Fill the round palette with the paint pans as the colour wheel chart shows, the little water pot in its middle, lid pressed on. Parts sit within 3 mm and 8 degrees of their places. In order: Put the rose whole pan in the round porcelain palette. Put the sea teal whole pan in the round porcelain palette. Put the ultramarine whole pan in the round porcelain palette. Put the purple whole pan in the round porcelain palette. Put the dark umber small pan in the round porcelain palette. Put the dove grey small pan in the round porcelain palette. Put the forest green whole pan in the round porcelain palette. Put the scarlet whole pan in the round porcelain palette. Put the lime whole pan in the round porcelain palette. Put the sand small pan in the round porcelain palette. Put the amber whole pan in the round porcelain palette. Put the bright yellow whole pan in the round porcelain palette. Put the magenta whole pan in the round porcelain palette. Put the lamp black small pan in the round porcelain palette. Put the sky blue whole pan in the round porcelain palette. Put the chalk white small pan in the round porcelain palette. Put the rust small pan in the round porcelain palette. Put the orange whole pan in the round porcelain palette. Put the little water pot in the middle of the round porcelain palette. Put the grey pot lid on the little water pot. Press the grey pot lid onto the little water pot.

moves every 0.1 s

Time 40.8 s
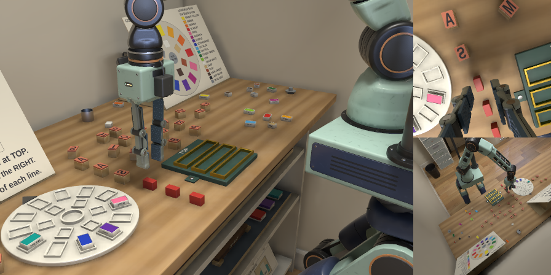C524 R473593438500600499556501583031e537466450

R515500551501503500500
R515499551
R515500552501502499500
R516500552500503499500
R516500551
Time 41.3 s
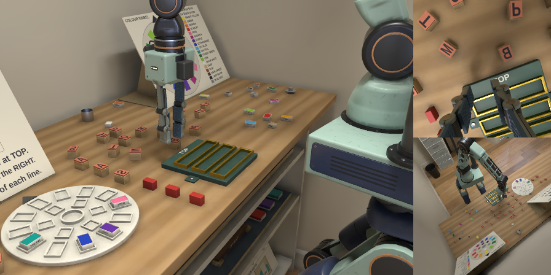C524 R481593466500600499560501580031e544463460

R516500551501502500500
R516500552501502500500
R515500551501502500500
R515500551501503500500
R516500552
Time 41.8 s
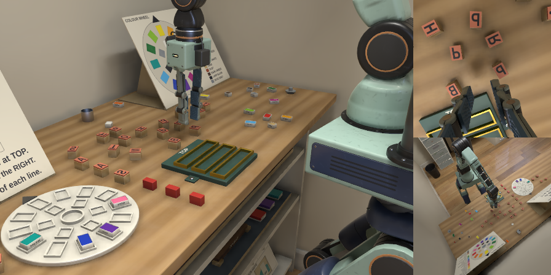C524 R490593495500600499563501577031e549463469

R516500551500502499500
R516500552501503499500
R515501551501503500500
R516500551501502500500
R516500552501502500500
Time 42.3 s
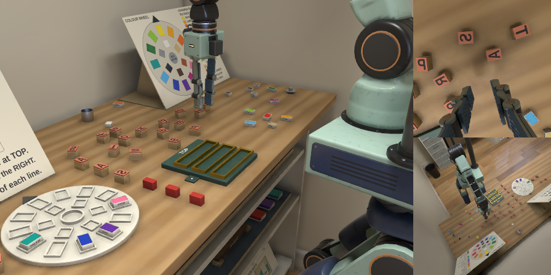C524 R498593523500600499566500575031e551466480

R515500551501502500500
R516500552500502500500e506512526
R515500551500502500500e506513526
R515500550501502500500
R516501551501503500500
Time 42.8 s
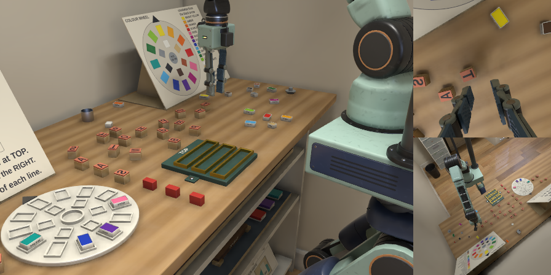C524 R507593551500600499569501572031e553473494

R516501551
R516501552501502500500
R515502550501502500500
R515508548501502500500
R514515546501503500500
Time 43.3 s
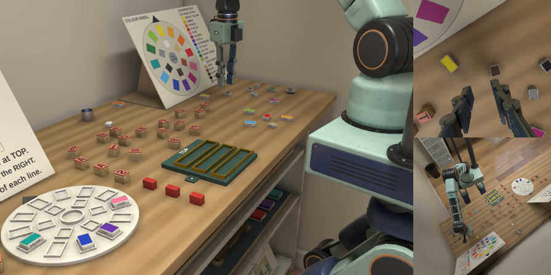C524 R516595579500600499572500569031e555486509

R509522532
R504526514
R500521503
R500510500
hold
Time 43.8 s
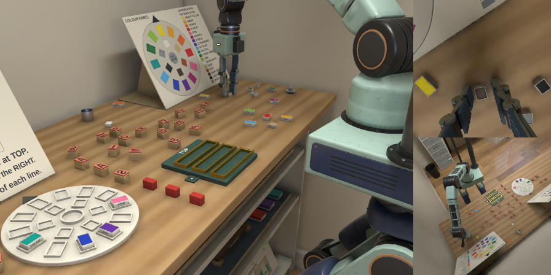C524 R517605585500600499573500568031e554495516

hold
hold
R499501499
R499501499500500500479
R499501499
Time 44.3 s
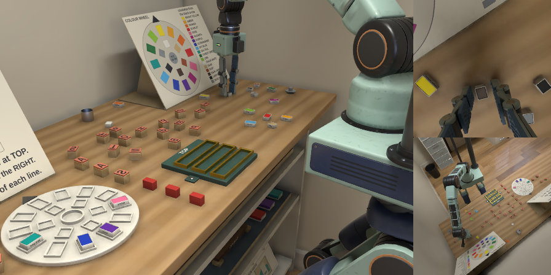C524 R517605584500600500573500568030e554495516

hold
hold
hold
hold
R500498500
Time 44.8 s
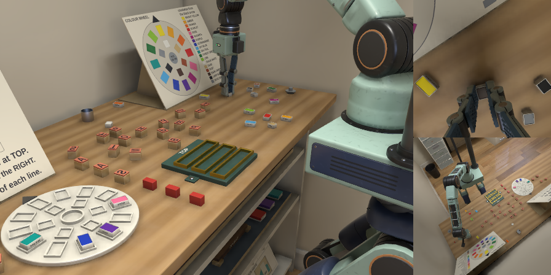C524 R517605584500600500573500568016e554495516

R500485498
R498472493
R491472477500499500500
R485481460500498500500
R481489450500497500500
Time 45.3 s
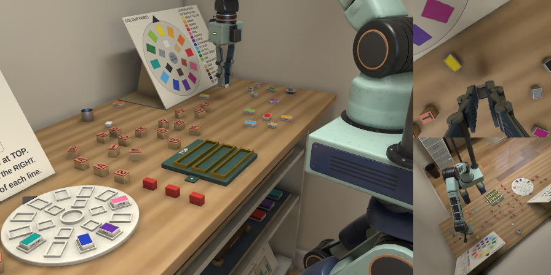C524 R513594572500600501572500570016e555484508

R481494447499497500500
R482498448
R482499448499498499500
R481500447499497500500
R481500448499498500500
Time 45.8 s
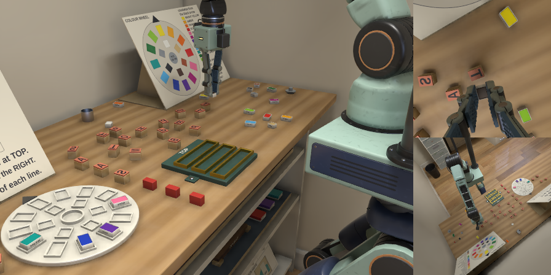C524 R503593546500600500569500573016e552472492

R482500449499498500500
R481500448499498500500
R481500447500498500500
R481500448500497500500
R481500448499497500500
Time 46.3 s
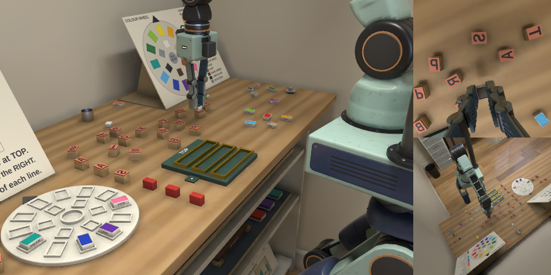C524 R492593514500600501565499576016e549466479

R481500449499498500500
R481500447499498500500
R481499447499498500500
R482500448499497500500
R482500448
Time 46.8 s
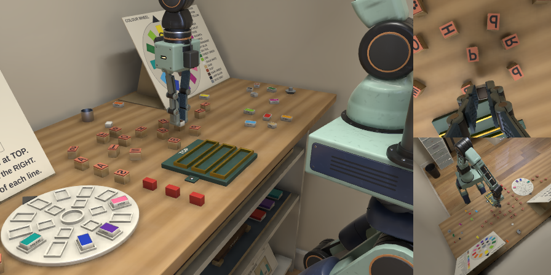C524 R482593486500600500562500579016e545464468

R481500448500498500500
R481500447500497500500
R481500447499497500500
R482500448499498500500e489505487
R482500449499498500500
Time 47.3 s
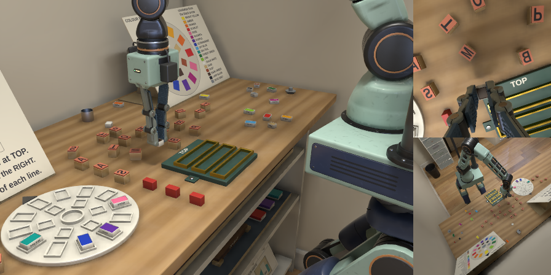C524 R472593457501600500558499581016e539466458

R481500448499498501500
R481500447499498501500
R481500448500497500500
R481500448500497500500
R482501448499498501500
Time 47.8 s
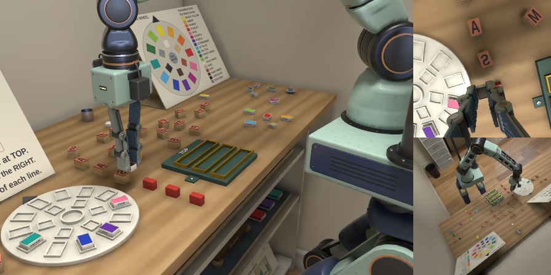C524 R461593428501600500555499584016e530471448

R482501448499498501500
R481501448499498500500
R482505449500498500500
R484509453500498501500
R488515465499498501500
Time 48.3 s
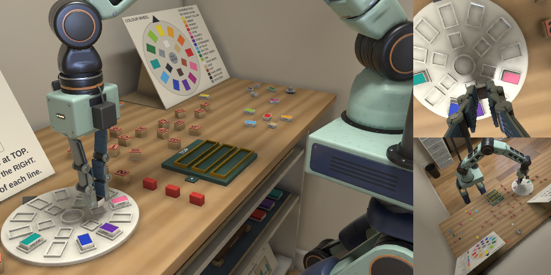C524 R452596401501600500551499586016e521481434

R493519481
R497513493
hold
hold
hold
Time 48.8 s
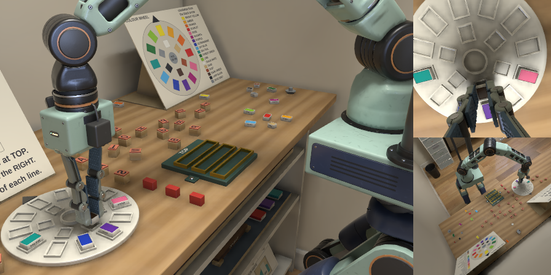C524 R450600398500600499551501586016e518484432

R499501501500499500500
R499503501
R500505501
R500507500
hold
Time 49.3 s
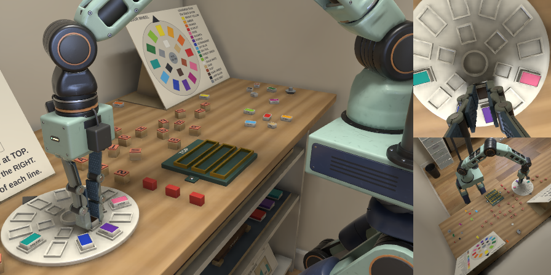C524 R450602398500600499550501587016e517485432

hold
hold
R501500500501500500514
R501500500501500500507
hold
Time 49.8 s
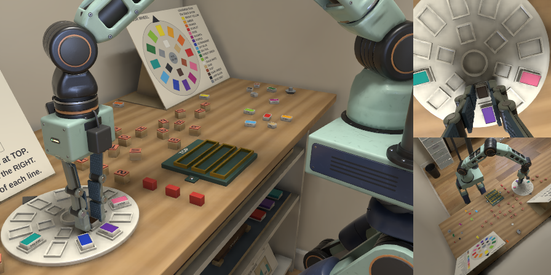C524 R450602398500600500550500586023e517486431

hold
R500498501
R502487505
R505476511499501500508
R512477526499502500500
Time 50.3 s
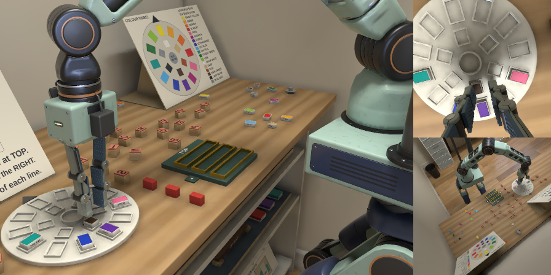C524 R452596402499600499551501586026e520482433

R519485542500503499500
R523493548500503499500
R524496550500503500500
R523499549501503500500
R523500550501503499500
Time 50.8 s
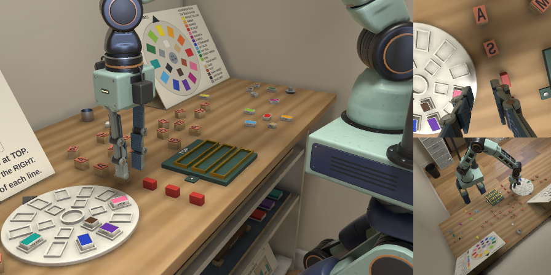C524 R463593426499600500555501583031e531470445

R523500549500503499500
R524500549500503499500
R524500550501503499500
R523500549501503500500
R524500549501503500500
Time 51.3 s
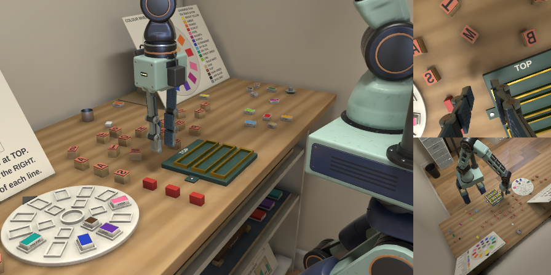C524 R478593455499600500561501580031e542464455

R524500550500503499500
R523500550500503499500
R523500550501503500500
R524500549501503500500
R524499549500503499500
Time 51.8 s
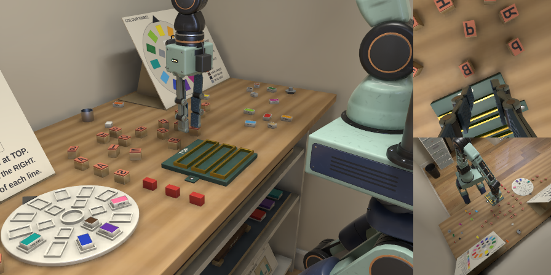C524 R491593482499600499565501576031e550461463

R524500550500503499500
R524500550501503499500
R523500549501503500500
R523500549501503500500
R524500550501503499500
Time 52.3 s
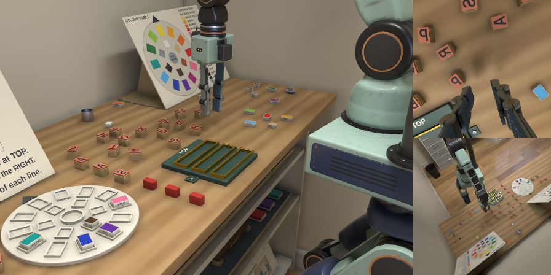C524 R504593510500600499569501572031e555461472

R523500549501503500500
R524501549501503500500
R524500550500503500500
R524500550500504500500
R524500549501503499500e507509524
